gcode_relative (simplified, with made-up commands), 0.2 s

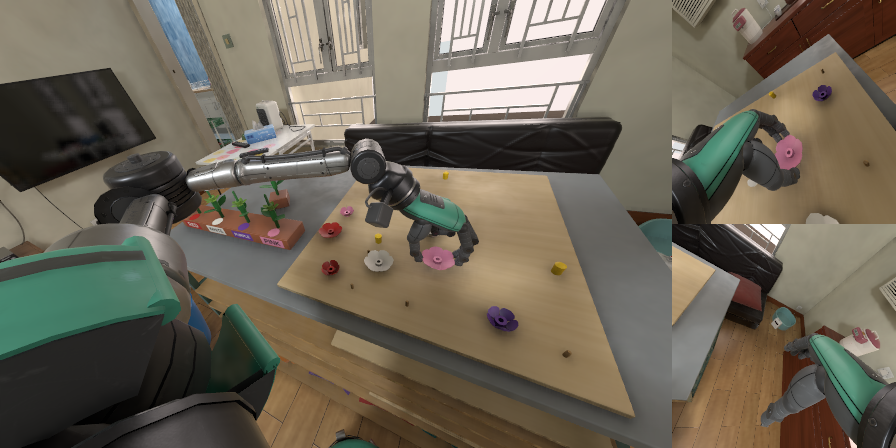R 482 -323 1134, 0 0 -100, 100 0 0, 96, tips 15 -12 123, 21 106 124, 4 106 125, -13 107 122, -28 104 102. L 461 163 888, 4 -5 -100, -55 84 -6, 50, tips 15 -14 124, 24 -79 126, 6 -79 126, -10 -41 63, -21 -39 57. Base. Head 45 30. Camera 164 64 1218, 49 61 -62, 69 -71 -16

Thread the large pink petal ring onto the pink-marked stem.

T2 G91 G1 X-0.7 Y-0.8 Z7.3 A0.0 B0.0 C0.0 S34.7
